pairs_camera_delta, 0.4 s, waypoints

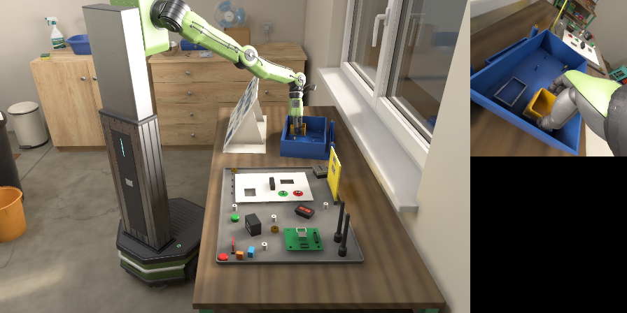R 301 -140 1817, 9 80 60, -17 60 -78, 51, tips 17 13 125, 23 80 125, 6 79 125, -10 43 55. Base. Camera 825, -2 -87 -49

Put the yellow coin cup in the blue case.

position x=+0 y=+2 z=+0 rotation rx=+0.1 ry=+0.0 rz=-0.2 grip=+2 thumb thumb_x=+0 thumb_y=-1 thumb_z=+0 index index_x=+0 index_y=+2 index_z=+0 middle middle_x=+0 middle_y=+2 middle_z=+0 ring ring_x=+0 ring_y=-1 ring_z=+1 | base forward=+0 left=+0 turn_left=+0.0
